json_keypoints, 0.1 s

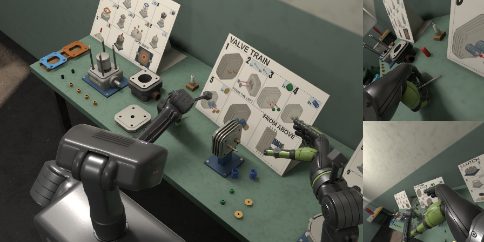R 424 -142 401, 3 97 -22, 100 -3 -1, 96, tips 15 -12 123, 21 106 124, 4 106 125, -13 107 122, -28 104 102. L 593 348 1, 1 1 -100, -43 -90 -2, 8, tips 17 -30 106, 18 -64 107, 6 -44 74, -10 -40 66, -22 -39 59. Base. Camera -231 -403 1127, 53 46 -71, 65 -76 0
{"right": {"points": [420.6, -259.1, 427.6, 366.1, -140.4, 401.0, 482.1, -144.0, 400.4], "thumb": [14.9, -12.0, 123.1], "index": [21.1, 105.7, 124.2], "middle": [3.9, 106.3, 125.3], "ring": [-12.6, 106.7, 121.6], "little": [-28.2, 104.4, 102.2]}, "left": {"points": [592.0, 346.3, 121.3, 586.9, 335.4, 1.1, 599.0, 360.9, 1.6], "thumb": [17.5, -30.4, 106.4], "index": [17.7, -63.7, 107.5], "middle": [6.1, -43.6, 74.1], "ring": [-10.2, -40.0, 65.9], "little": [-21.7, -39.0, 59.4]}, "base": [0.0, 0.0, 0.000]}

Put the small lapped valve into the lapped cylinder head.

{"right": {"points": [420.5, -259.1, 427.6, 366.1, -140.3, 401.1, 482.0, -144.0, 400.5]}, "left": {"points": [591.5, 345.7, 122.2, 586.8, 335.4, 1.9, 598.3, 359.6, 2.4], "thumb": [17.5, -32.8, 106.4], "index": [17.7, -61.2, 107.5], "middle": [6.3, -43.3, 74.0], "ring": [-10.2, -39.9, 65.9], "little": [-21.4, -39.0, 59.0]}, "base": [-0.1, 0.0, 0.000]}
